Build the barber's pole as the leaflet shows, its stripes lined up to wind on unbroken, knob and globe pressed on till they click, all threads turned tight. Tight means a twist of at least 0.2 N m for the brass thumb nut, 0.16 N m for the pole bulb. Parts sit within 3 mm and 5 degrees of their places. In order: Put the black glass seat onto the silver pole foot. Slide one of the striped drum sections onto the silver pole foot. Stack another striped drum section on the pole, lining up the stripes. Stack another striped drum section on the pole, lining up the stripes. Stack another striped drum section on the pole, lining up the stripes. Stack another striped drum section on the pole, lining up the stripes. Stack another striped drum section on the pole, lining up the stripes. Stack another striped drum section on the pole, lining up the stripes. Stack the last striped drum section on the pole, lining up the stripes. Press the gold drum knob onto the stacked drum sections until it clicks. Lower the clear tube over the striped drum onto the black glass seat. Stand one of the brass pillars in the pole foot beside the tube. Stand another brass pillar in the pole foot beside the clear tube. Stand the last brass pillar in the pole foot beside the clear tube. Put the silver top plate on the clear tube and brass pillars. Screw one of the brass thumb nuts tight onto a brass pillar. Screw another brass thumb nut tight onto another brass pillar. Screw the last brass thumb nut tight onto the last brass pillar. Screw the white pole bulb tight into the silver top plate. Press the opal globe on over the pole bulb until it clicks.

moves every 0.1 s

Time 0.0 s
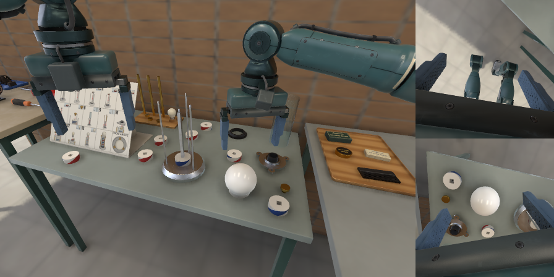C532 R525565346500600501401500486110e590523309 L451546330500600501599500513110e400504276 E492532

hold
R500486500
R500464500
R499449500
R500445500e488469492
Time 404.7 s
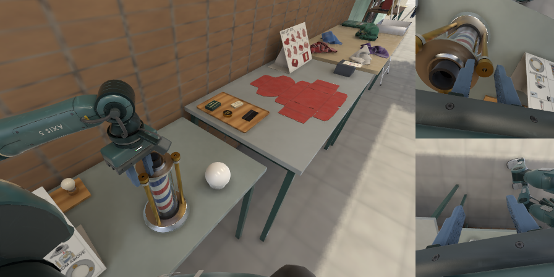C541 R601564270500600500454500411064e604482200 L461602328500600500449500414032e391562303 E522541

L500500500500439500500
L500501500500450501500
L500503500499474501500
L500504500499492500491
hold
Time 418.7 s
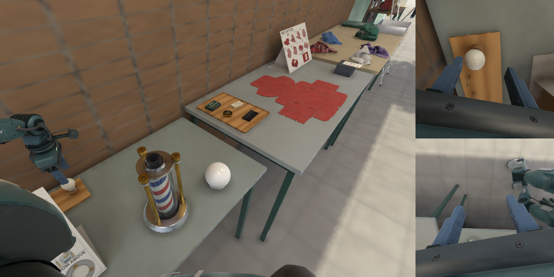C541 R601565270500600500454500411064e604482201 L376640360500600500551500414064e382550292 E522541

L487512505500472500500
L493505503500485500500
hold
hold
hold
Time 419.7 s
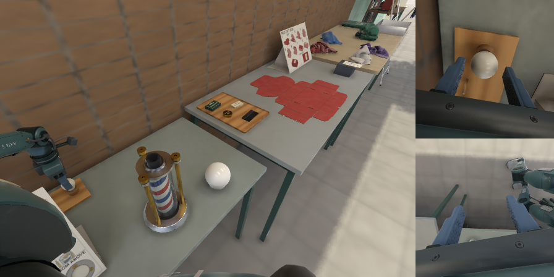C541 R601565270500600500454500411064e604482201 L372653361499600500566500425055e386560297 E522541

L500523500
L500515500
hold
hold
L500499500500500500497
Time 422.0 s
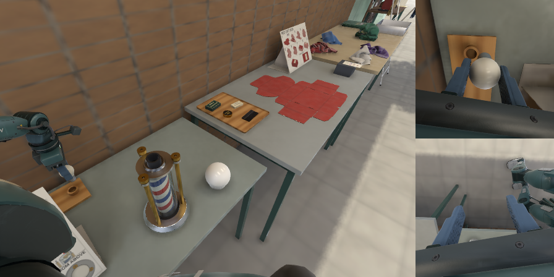C541 R601565270500600500454500411064e604482201 L383634358499600501555501417042e380546290 E522541

L541451492499514499500
L542451492500515499500
L542451492500515499500
L542451492499514499500
L542451492499514500500
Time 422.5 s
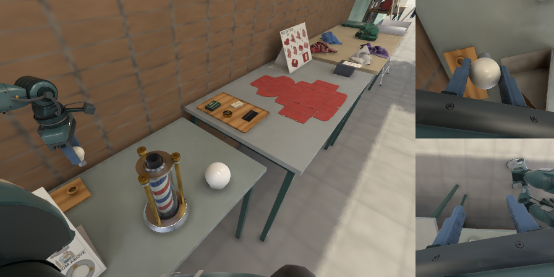C541 R601565270500600500454500411064e604482201 L405608354499600501532501405042e378536285 E522541

L542452492500515500500
L543454492500515499500
L548459491499515499500
L553466490499515500500
L557477489499515500500e520529536
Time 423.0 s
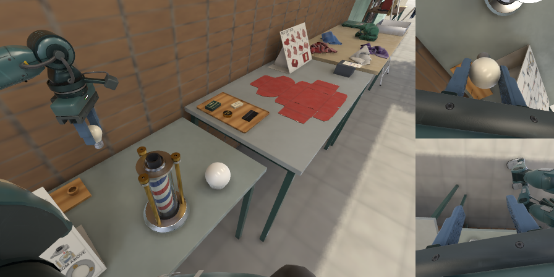C541 R601565270500600500454500411064e604482201 L429585349499600501505501400042e382544293 E522541

L560486489499515499500e527528539
L563493488500515499500e532522540
L562499488500514500500e533510538
L549500490500511500500e527501529
L534500493500508500500e520497520
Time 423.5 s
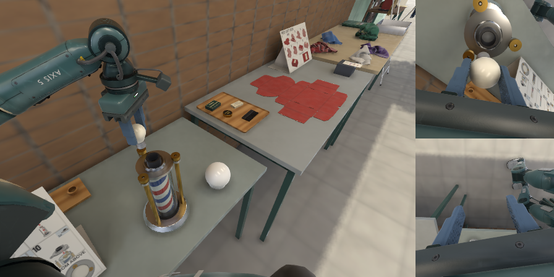C541 R601565270500600500454500411064e604482200 L460581343499600501480501402042e397552312 E522541

L517500496499504499500
hold
L500501500
hold
hold
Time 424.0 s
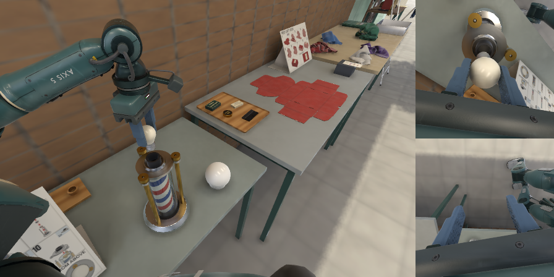C541 R601564270500600500454500411064e604482200 L464581342500600500477500403042e399551314 E522541

hold
L500513500500501500500e497499497
L500524500e495500495
L500520500e495498496
Le499499499
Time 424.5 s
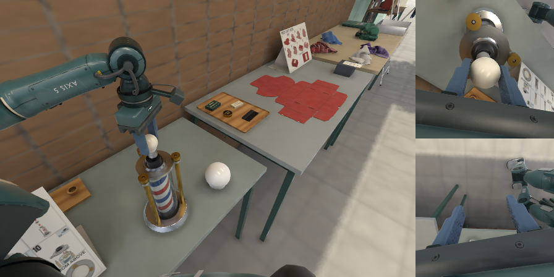C541 R601565270500600500454500411064e604482200 L464588342500600500476500403042e398551313 E522541

hold
hold
hold
L500501500
L500502500
L500504500
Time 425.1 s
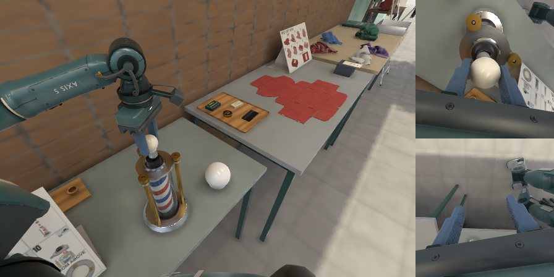C541 R601565270500600500454500411064e604482201 L464589342500600500476500403042e398552313 E522541

L500505500
L500506500
L500506500
L500506500
L500506500
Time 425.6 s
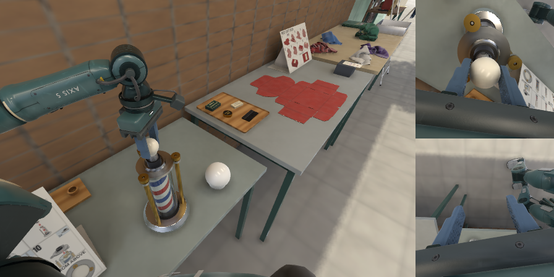C541 R601565270500600500454500411064e604482201 L464591342500600500475500403042e397552313 E522541

L500506501
L500506501
L500506501
L500500500
hold
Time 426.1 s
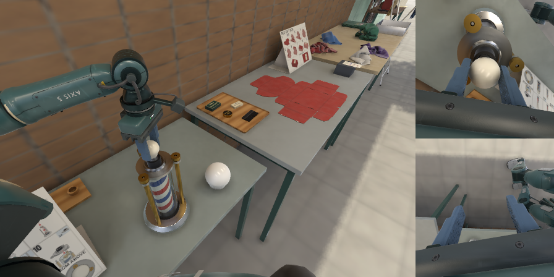C541 R601565270500600500454500411064e604482201 L464593342500600500476500403042e397553312 E522541

hold
hold
hold
hold
L500500500500523500500
L500500500500547500500
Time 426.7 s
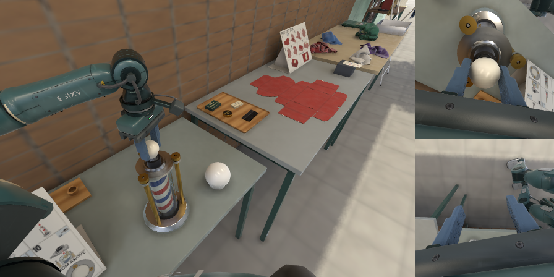C541 R601565270500600500454500411064e604482201 L464593342500600500455500411042e397553312 E522541

L500500500500557500500
L500500500500558500500
L500500500500558500500
L500500500500555500500
L500500500500542500500
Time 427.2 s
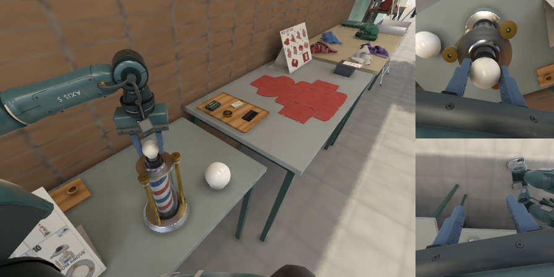C541 R601565270500600500454500411064e604482201 L464593342499600501400500491042e397553312 E522541

L500500500500528500500
L500500500500521500500
L500500500500519500500
L500500500500519500500
L500500500500522500500
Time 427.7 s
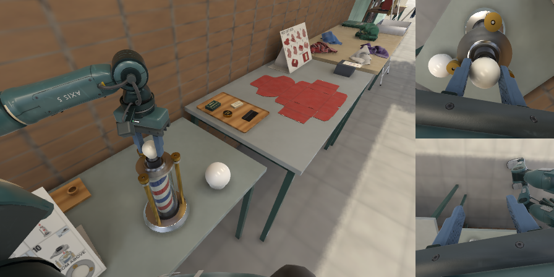C541 R601565270500600500454500411064e604482201 L464593342500600501404499529042e397553312 E522541

L500500500500535500500
L500500500499549500500e499497500
L500500500499556500500
L500500500500558500500
L501500500500557499500
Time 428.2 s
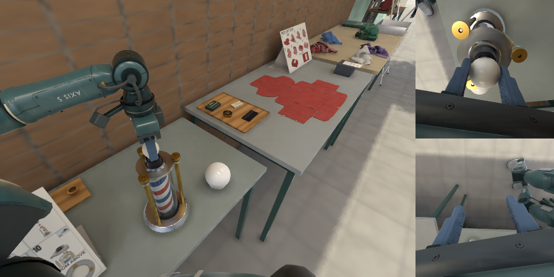C541 R601565270500600500454500411064e604482201 L464594342499600501465499594042e397553312 E522541

L501500500499558499500
L500500500500558500500
L500500500500558500500
L500500500499558500500
L500500500499555500500
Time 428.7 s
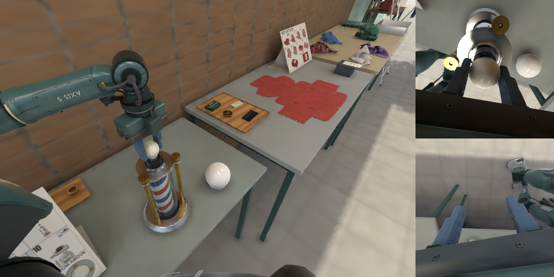C541 R601565270500600500454500411064e604482201 L464594342500600500564500577042e397553312 E522541

L500500500500542500500e499496500
L500500500500528500500
L500500500500521500500
L500500499499519500500
L500500499500519500500
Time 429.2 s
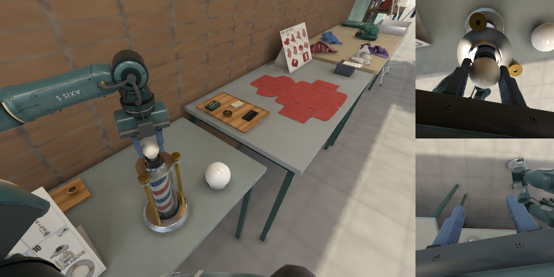C541 R601565270500600500454500411064e604482200 L464594342500600500593500538042e397552312 E522541

L500500500500522500500
L500500500500535500500
L500500500499548500500
L500500499499556500500
L500500499500558500500
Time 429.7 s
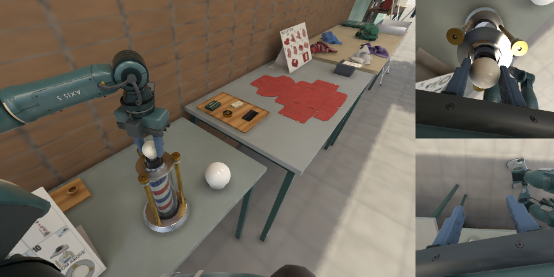C541 R601565270500600500454500411064e604482200 L464594342499600500592501462042e397552312 E522541

L500500500500558499500
L500500500500554500500
L500500500500534500500
hold
L500499500500502500500
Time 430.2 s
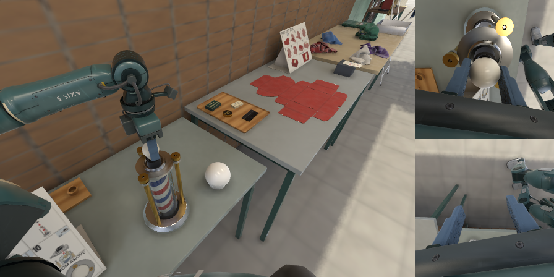C541 R601565270500600500454500411064e604482200 L464594342500600501553501415042e397552312 E522541

hold
L500500500500500500507
hold
hold
hold
L500500500500496500500
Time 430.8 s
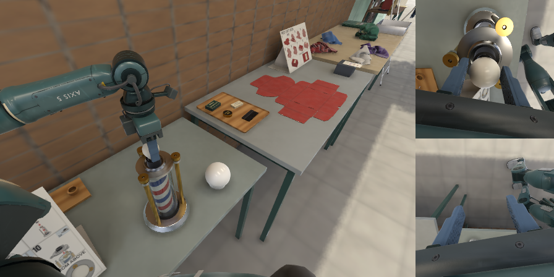C541 R601565270500600500454500411064e604482200 L464594342500600501553501415049e397552312 E522541

L500500500500476500500
L500501500500455500500e500499500
L500501500500445500500
L500501500500442500500
L500501500500442500500
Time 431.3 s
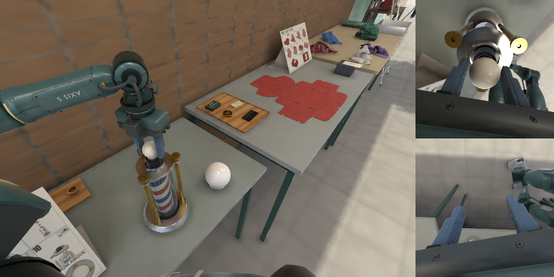C541 R601565270500600500454500411064e604482201 L464594342500600500597501474049e397552312 E522541

L500500500500441500500
L500500500500442500500
L500500500500442500500e498498499
L500500500500441500500
L500499500500442500500
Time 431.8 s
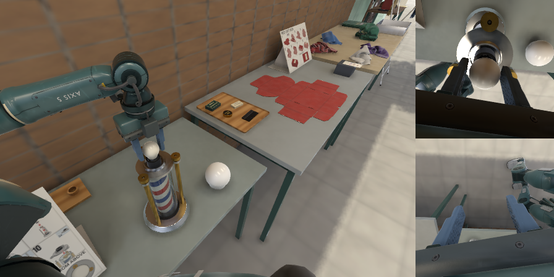C541 R601565270500600500454500411064e604482201 L464594342500600500569500572049e397552312 E522541

L500500499500442500500
L500500500500442500500
L500500500500441501500
L500500500500441501500
L500500500500442500500
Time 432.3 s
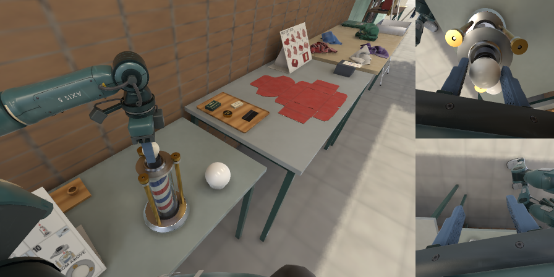C541 R601565270500600500454500411064e604482201 L464594342500600500471500596049e397553312 E522541

L500500500501442500500
L500500500500442500500e500498500
L500500500500442500500
L500500500500442500500
L500500500500442501500
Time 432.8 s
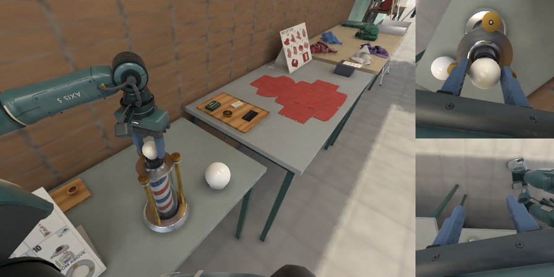C541 R601565270500600500454500411064e604482201 L464594342500600500402500521049e397553312 E522541

L500500500500442501500
L500500500500442500500
L500500500500442500500
L500500500500442500500
L500500500500442500500e500498500
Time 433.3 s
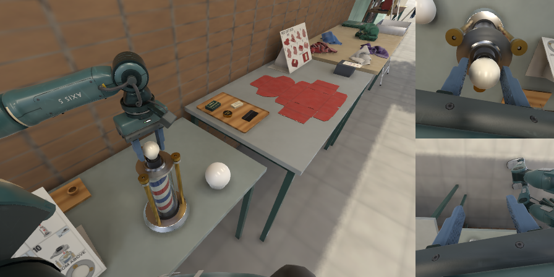C541 R601565270500600500454500411064e604482201 L464594342500600500434500425049e397554312 E522541

L500500500500443500500
L500500500500452500500
L500501500500460501500
L500500500500465501500
L500500500500475500500e502508500
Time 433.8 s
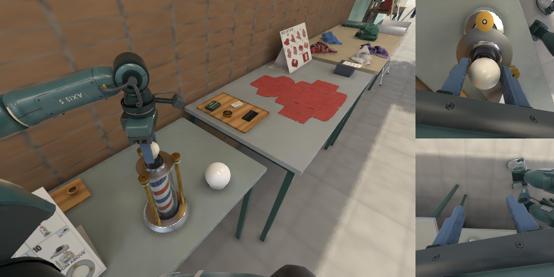C541 R601565270500600500454500411064e604482201 L464595342499600500512500401049e397554312 E522541

L500500500500489499491
L500500500500497500500
hold
hold
hold
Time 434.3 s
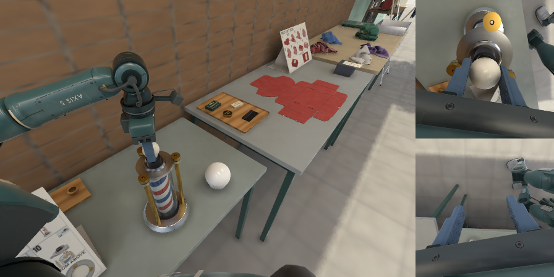C541 R601565270500600500454500411064e604482201 L464594342500600500523500403041e398556312 E522541

L500500500500516500500
L500500500500539500500
L500500500500555500500
L500500500500560500500
L500500500500561500500
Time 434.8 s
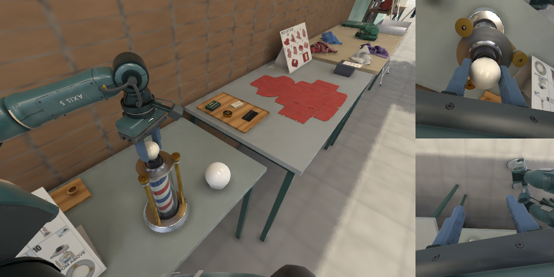C541 R601565270500600500454500411064e604482201 L464595342499600501445500416041e398556312 E522541

L500500500500560500500
L500500500500560500500
L500500500499561500500
L500500500499560500500
L500500500500560500500
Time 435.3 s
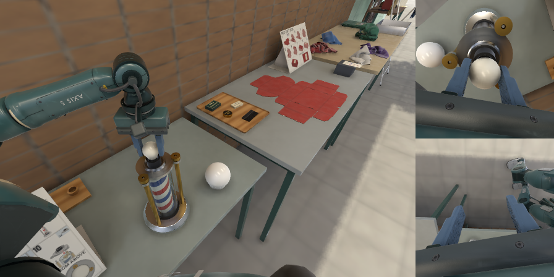C541 R601565270500600500454500411064e604482201 L464595342499600500401499510041e398556312 E522541

L500500500500560499500
L500500500500561500500
L500500500500561500500e499496500
L500500500500561500500
L500500500500560500500
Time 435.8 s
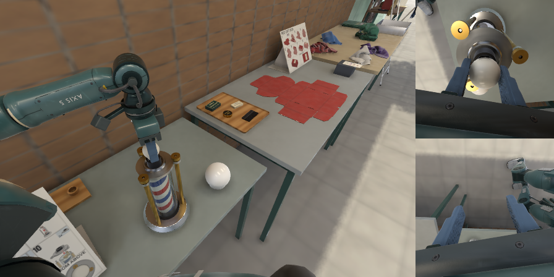C541 R601565270500600500454500411064e604482201 L464595342499600501464499593041e397555312 E522541

L500500500499561500500
L500500500499561500500
L500500500500560500500
L500501500500560499500
L500501500499561500500
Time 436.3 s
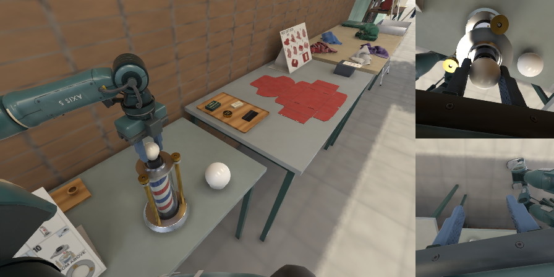C541 R601565270500600500454500411064e604482201 L464595342500600501567500574041e397555312 E522541

L500501500499561500500
L500501500500560500500
L500501500500560500500
L500501500500560500500e499496500
L500501500499561500500
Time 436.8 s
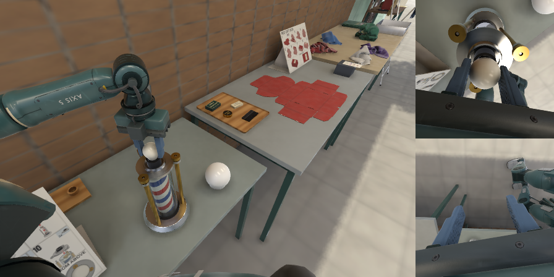C541 R601565270500600500454500411064e604482201 L464595342500600501596501473041e397554312 E522541

L500501500499560500500
L500501500500545500500
L500500500500522500500
hold
hold
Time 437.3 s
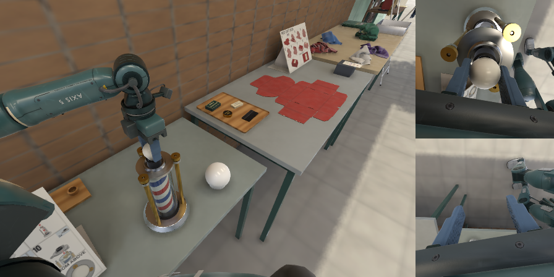C541 R601565270500600500454500411064e604482201 L464595342499600500570501429041e397554312 E522541

L500500500500500500507
hold
hold
hold
hold
L500500500500485500500
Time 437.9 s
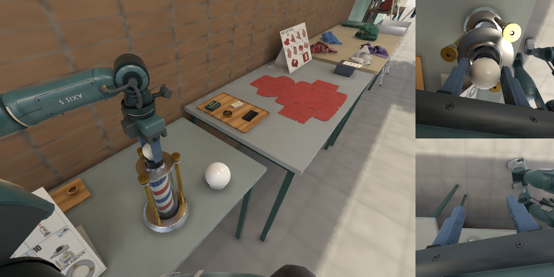C541 R601565270500600500454500411064e604482201 L464595342499600500571501430048e397554312 E522541

L500500500500461500500
L500501500500446500500
L500501500500442500500
L500500500500441500500
L500499500501440500500
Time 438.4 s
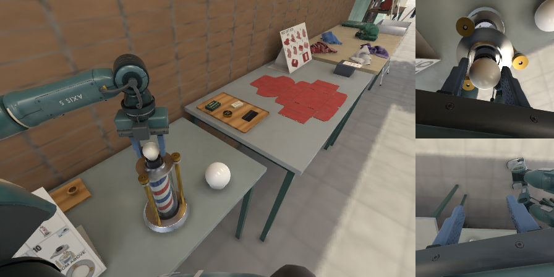C541 R601565270500600500454500411064e604482201 L464595342500600500598500521048e397554312 E522541

L500500500501441500500
L500500500500441500500e499497500
L500500500500441500500
L500500500500441500500
L500500500500441500500
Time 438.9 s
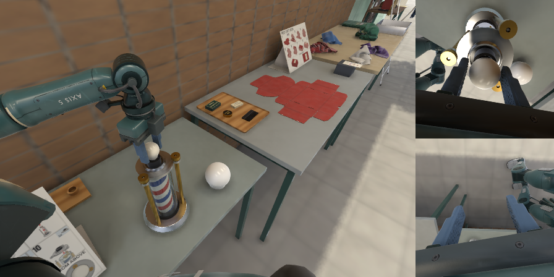C541 R601565270500600500454500411064e604482201 L464595342500600500528500596048e397554312 E522541

L500500500500441500500
L500500500500455500500
L500500500500479500491
hold
hold
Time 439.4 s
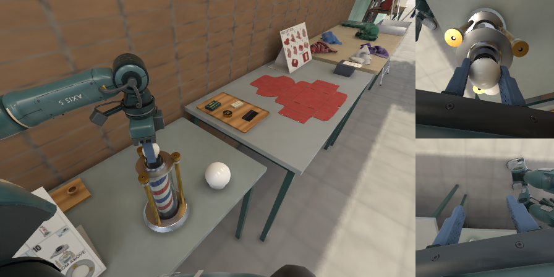C541 R601565270500600500454500411064e604482200 L464595342500600500478500597042e397554312 E522541

L500500500500515500500
L500500500500538500500
L500500500500554500500
L500500500500559500500
L500500500500560500500
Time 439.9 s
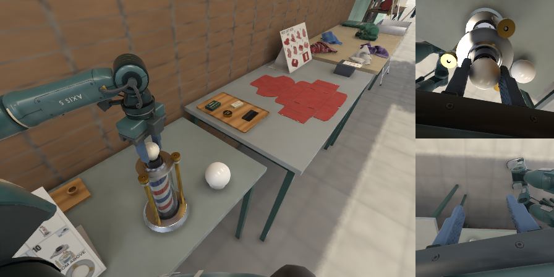C541 R601565270500600500454500411064e604482200 L464595342500600501553500585042e397554312 E522541

L500500500500559500500
L500500500500559500500
L500500500500559500500
L500500500500483500500
hold
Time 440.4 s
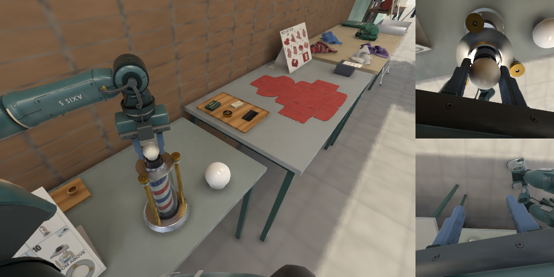C541 R601565270500600500454500411064e604482200 L464595342500600501589500546042e397554312 E522541

hold
hold
hold
L500500500500505500500
L500500500500511500500
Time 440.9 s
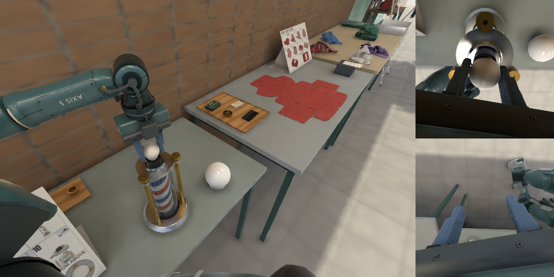C541 R601565270500600500454500411064e604482201 L464595342500600501584500554041e397555312 E522541

L500500500500514500500
L500500500500513500500
L500500500500509500500
hold
hold
